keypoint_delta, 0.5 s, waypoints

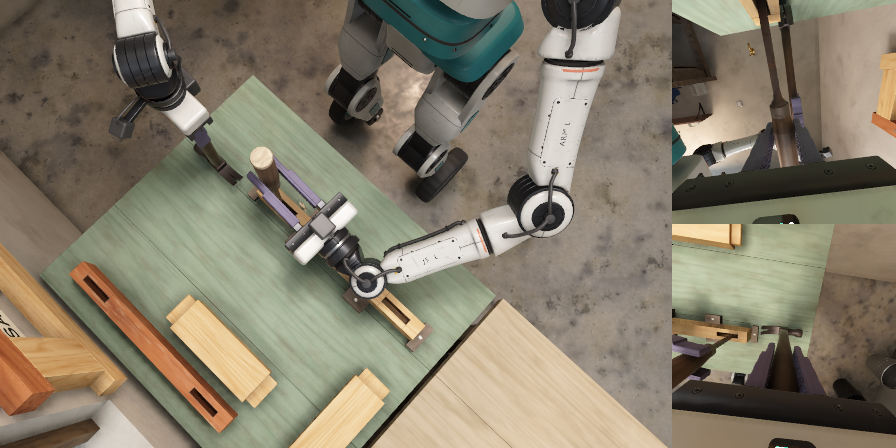R -246 935 365, 1 100 1, -72 0 70, 34. L -121 926 293, -70 -13 70, -71 0 -70, 34. Base. Camera 1144, 0 98 21, 100 0 0

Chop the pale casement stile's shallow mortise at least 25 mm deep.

R402344635582433416607482391 L501505500506502506492502492 B500500500
